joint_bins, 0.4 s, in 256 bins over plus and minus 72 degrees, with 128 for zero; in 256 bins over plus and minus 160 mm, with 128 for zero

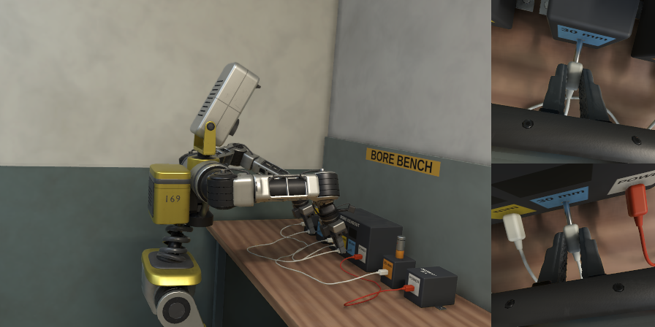R joints 94 9 -111 77 -106 62 -105, 565 -6 54, 42 1 -91, 1 -100 -1, 15. L joints 99 45 -117 92 -105 53 -125, 566 243 55, 42 0 -91, 0 -100 0, 15. Torso joints 413. Base. Camera -291 -1436 560, 31 94 -13, 95 -31 6

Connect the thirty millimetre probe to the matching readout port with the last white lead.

128 127 128 126 128 128 127 1 128 127 128 127 129 128 127 1 128 128 128 128
